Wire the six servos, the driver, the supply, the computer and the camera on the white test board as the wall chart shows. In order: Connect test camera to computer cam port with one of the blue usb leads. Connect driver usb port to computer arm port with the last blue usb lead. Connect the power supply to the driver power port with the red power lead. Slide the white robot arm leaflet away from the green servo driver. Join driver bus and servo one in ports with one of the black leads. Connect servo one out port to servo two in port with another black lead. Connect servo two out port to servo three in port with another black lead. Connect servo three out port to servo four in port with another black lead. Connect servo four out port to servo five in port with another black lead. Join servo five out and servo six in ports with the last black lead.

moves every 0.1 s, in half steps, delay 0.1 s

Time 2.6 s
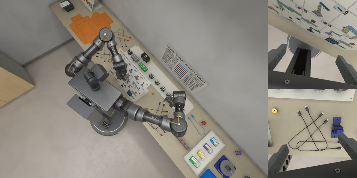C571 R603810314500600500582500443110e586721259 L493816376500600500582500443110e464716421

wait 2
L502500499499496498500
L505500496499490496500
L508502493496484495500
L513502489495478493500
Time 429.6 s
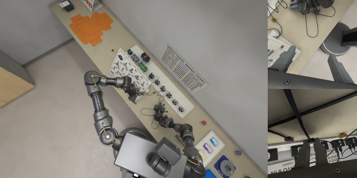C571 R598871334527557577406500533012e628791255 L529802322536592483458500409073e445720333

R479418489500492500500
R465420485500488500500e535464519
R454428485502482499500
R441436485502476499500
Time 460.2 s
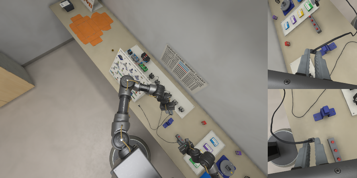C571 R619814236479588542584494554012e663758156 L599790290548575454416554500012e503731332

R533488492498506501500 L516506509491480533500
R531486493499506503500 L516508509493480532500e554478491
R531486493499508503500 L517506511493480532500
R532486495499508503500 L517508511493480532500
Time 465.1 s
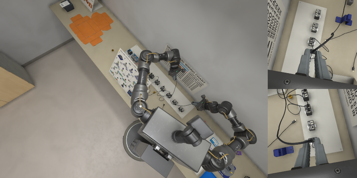C571 R658808319470588536577500564012e714748245 L616795372529588463423499436012e537723380

hold
hold
hold
hold
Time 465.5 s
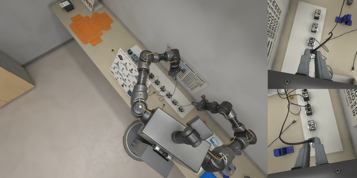C571 R658807319470588536577500564012e714748245 L616795371529588463423499436012e537723380

hold
hold
R492518495 L492522501
R481538490 L482548502502500499500
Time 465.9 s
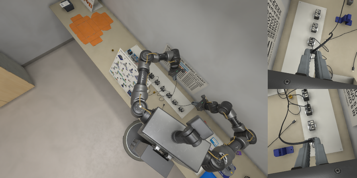C571 R658807319470588536577500564012e714748245 L616795371529588463423499436012e537723380

R469562484501500502500 L467576503504500501500
R463572481503500501500 L459588504
R459582475 L447594500
R457582471 L440592494
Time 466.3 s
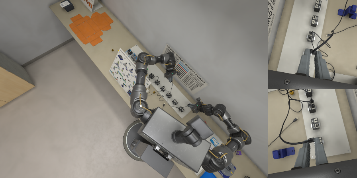C571 R652820316469588536577500564012e711756243 L609811372529589465423500436012e532731380

R457580469 L434586488
R459580470 L432582488499500498500
R474580480500502500500 L448578498
R491576493499502498500 L474574510497500499500
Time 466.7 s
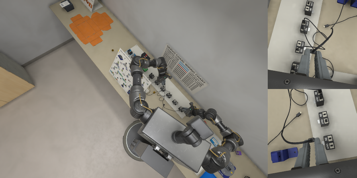C571 R643837310469588536577500564012e706768239 L596828370530589464423500436012e522741378

R514562510e486522497 L505558519
R532544523 L526540525
R532528524 L529524521
R523518517 L521516516
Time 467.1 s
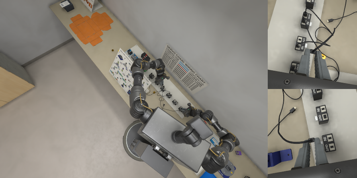C571 R646849312470588536577500564012e703774237 L597839374530588463423500437012e525748376

R510508509
L501502502
hold
hold
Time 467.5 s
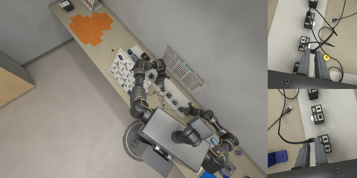C571 R648850314470588536577500564012e702774238 L599840376530588464423500436012e529749376

R502500499
hold
L504498501
L529494502
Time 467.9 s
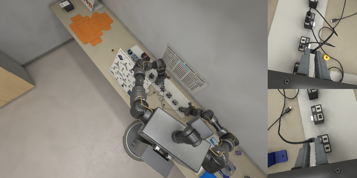C571 R648850314470588536577500564012e702774238 L599840376530588464423500436012e529749376

L558494507
L589506504
L602526499
L586550486
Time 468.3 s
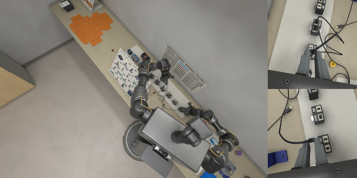C571 R648850314470588536577500564012e702774238 L612841376530588463423500437012e541749374

R503500501 L554568478
R509504507 L520576480
R519508517 L500570489
R526516520 L482552492
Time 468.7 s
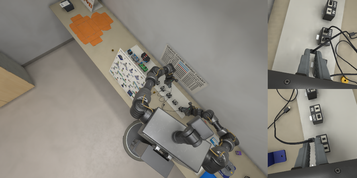C571 R650851315470588536577500564012e702774238 L621854373530588463423500437012e559757366

R526522520 L475534490
R520528514 L468516493
R512528509 L463506497
R506526504500500500500 L463500505
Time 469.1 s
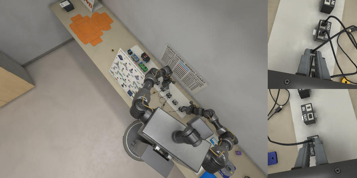C571 R655856319470588536577500564012e701775240 L616860371530588464423500436012e556762364

R503522503 L471500508e475490513
R503518501 L480500509e486492509
R502512499 L488500509
R502510499 L495502504
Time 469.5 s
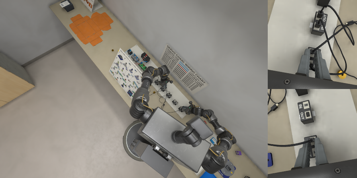C571 R655860319470588536577500564012e700777241 L611860373530588464423500436012e550761367

R500506500 L498502501
R498506501 L500504500
R497506499 L500506500
R500508500 L500508500
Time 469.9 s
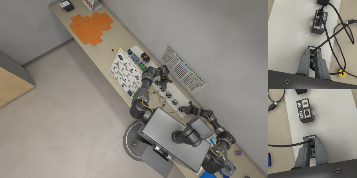C571 R655862319470588536577500564012e699777241 L611861373530588464423500436012e550761367

R500508500 L500508500
R500508500
L500506500
hold
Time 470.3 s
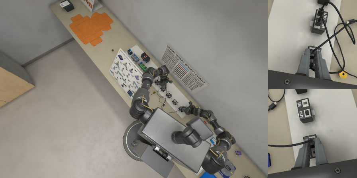C571 R655862319470588537577500564012e699778241 L611862373530588464423500436012e551762366

hold
R500510500 L500508500
L500512500
R500510500 L500514500
L500514500
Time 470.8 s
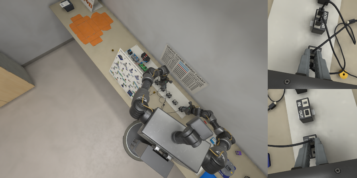C571 R655862319470588537577500564012e699778240 L611862373530588463423500436012e552762366

R500512500 L500516500
hold
L500512500
R498510501 L500512500
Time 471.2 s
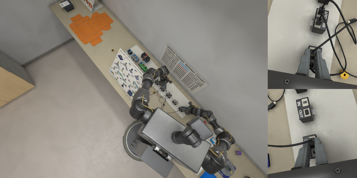C571 R655863319470588537577500564012e698778240 L611863373530588463423500437012e553763365

hold
hold
R500506500498500501500
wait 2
R500508500
R500510500
R500512500
R500514500
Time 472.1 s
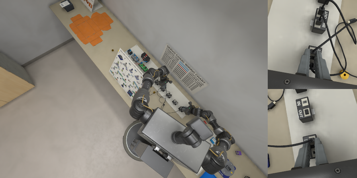C571 R655863319470588537577500564012e698778240 L611863373530588463423500437012e553763365

hold
R500516500
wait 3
R500512500 L500508500
R500506500498500501500 L500504500
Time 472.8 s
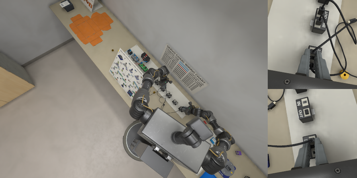C571 R655863319469588537577500564012e698778240 L611863373530588464423500437012e553763365

R502502499 L500500500500500500500
R502498499500500500500 L500498500
hold
hold
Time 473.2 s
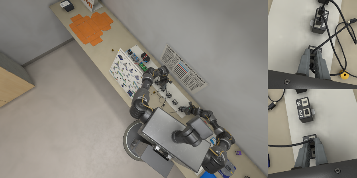C571 R655863319469588537577500564012e699778240 L611863373530588464423500437012e551763366

R502500499
R502502499500500500515 L500500500500500500514
R502502499500500500511 L500500500500500500511
hold
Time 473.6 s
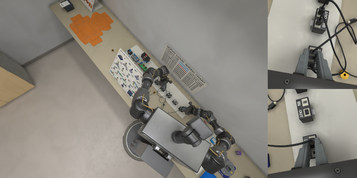C571 R656863319469588537577500564019e698778240 L611863373530588464423500437024e551762366

hold
R499496498 L498500501
R504476492 L497490503
R509452488e528472488 L496478506
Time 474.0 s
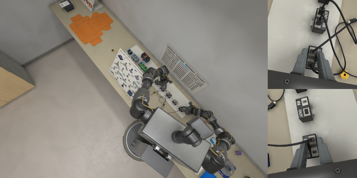C571 R656863319469588537577501564023e699778240 L611863374530588464423500437023e552762366

R514434484502492495500 L493464509
R514432484506482494500 L491456510
R509452490509472490500 L491452512
R503474497511466490500 L495452508501500497500
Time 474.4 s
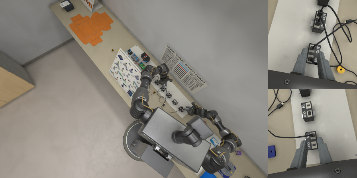C571 R659850316469587537572496569023e705772237 L609855375530588464423501437023e547758369

R496490501510464488500 L500456506502500495500
R497496503510464488500 L503458503504500494500
R496498506510464488500 L508462499505500492500
R498498505513464489500 L512464498507502489500
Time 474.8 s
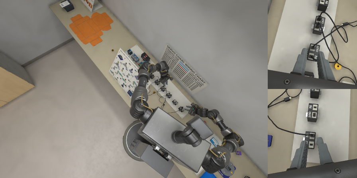C571 R658848316467587536551485584023e707768238 L609846377533588466423505436023e540753373

R497498503513464489500 L515466495507502489500
R499498503513464489500 L519466493507500489500
R497496503512464487500 L519464493509500488500
R497496503512464487500 L519464493510500488500
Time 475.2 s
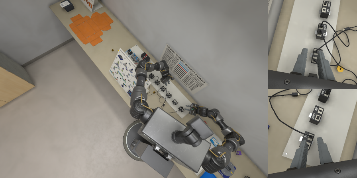C571 R658848317465587535527473593023e707767240 L613839376540587471423514437023e534751375

R497496503513464489500 L521462494510500486500
R497498503513464489500 L521460493510502486500
R498498505513464489500e503484514 L521458493512502485500e477484506
R498498505513464489500 L523458492512502485500
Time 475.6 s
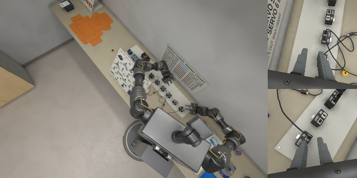C571 R657847318464587534500463593023e708765242 L617831374548585477425526440023e529749376

R499498503514464491500 L523460492510500486500
R497498503514464491500 L523460492510500486500
R497496503516464490500 L521460493510500486500
R497496503516464490500 L521458493510502486500
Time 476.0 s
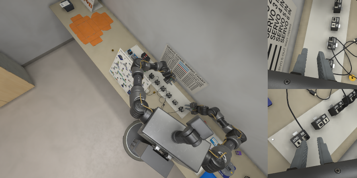C571 R656847319461586533474456586023e708762244 L621823373556581483428538442023e525747377

R497496503516464490500 L521460493510502486500
R498496505514466491500 L523458492510500486500
R497498503514466491500 L523460492512500485500
R497498503516464490540 L521458493512502485540
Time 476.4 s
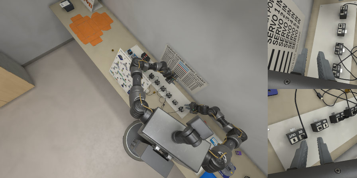C571 R656846319459585532451450571023e708760246 L626815371563577488431548446023e522745377

R497498503516464490540 L521458493510502486540
R498496505516464492540 L521458493510500486540
R498496505516466492535 L523458492510500486540
R497498503516466492500 L520458491510500486527
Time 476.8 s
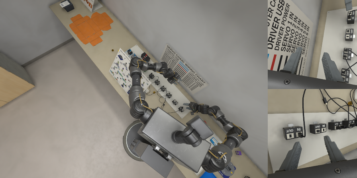C571 R655845320456585531432447550058e708758248 L630806370571571494436559450053e520745377

R497498503518466491500 L522458490512502485500e494492502
R497496503518464491500 L520460491512502485500
R497496503516464492500 L523458492512502485500
R498496505516466492500e500484513 L521456493510500486500
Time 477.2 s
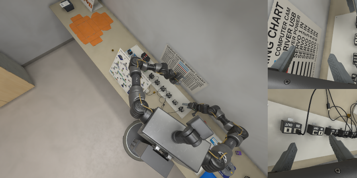C571 R655845321454584530419447525072e708756250 L634798368577563498442569456073e519744377

R498498505519466493500 L521456493510500486500
R497498503519466493500 L521456493509500484500
R497498503519466493500 L520458491510502486500
R497496503519466493500 L522458490512502485500
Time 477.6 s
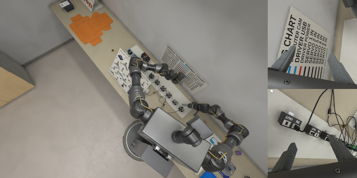C571 R654844322451582529414449498072e708754252 L639789367583555502450577461073e519744377

R497496503519466493500 L522456490512500485500
R497496503519466493500 L520458491510500486500
R498498505521466493500 L521456493510500486500
R497498503521466493500 L521458493510502486500
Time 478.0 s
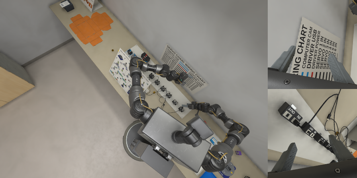C571 R654844323448581528415456470072e708752254 L643780365588547505457584468073e520744377

R498496505521466494500 L520458491512502485500e506500500
R497496503519468495500 L518458491512500485500e506500500
R497498503521468494500 L520456491512500485500
R497498503521468494500 L520456491510500486500
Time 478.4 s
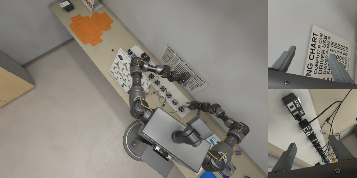C571 R653843324445579527424466445072e707751256 L647772363592537508466591475073e521744377

R498496505521466494500 L520456491510502486500
R498496505521466494500 L520458491510502486500
R497498503523468494500 L520456491512500485500
R497498503524470496500 L518456491512500485500
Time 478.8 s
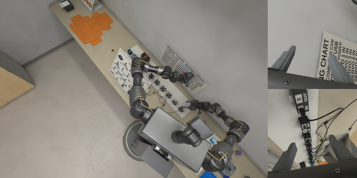C571 R653843325442577526438479424072e707749258 L651763361596527510475595482073e524745377

R497496503524468496500 L519456489510500486500
R497496503522468496500 L519458489510502486500
R497496503519474495500 L516462492508502487500
R497498503516480496500 L511472496507500489500e511500500
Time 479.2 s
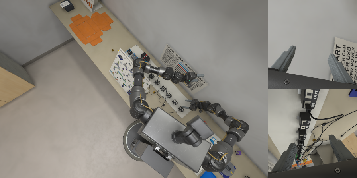C571 R652842325439575525456494410072e706748260 L655754359598517511484598489073e527747377

R498498501510488498500 L505484496504500494500e506500500
R500500500 Le504496501
hold
L500500500
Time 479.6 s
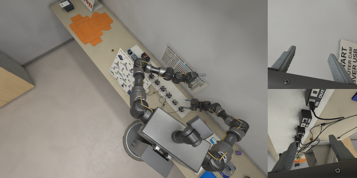C571 R652842326438574525463500407072e706747260 L656751359599513511488599491073e528747377

hold
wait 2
B499500497
B498500491
B496500483
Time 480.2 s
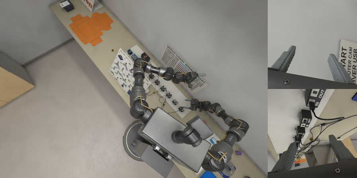C571 R652842325438574525462500407072e706748260 L656751359599513511488599491073e528747377

B494500475
L502498495 B492500468
R501500496 L502498495 B491500462
B489500456
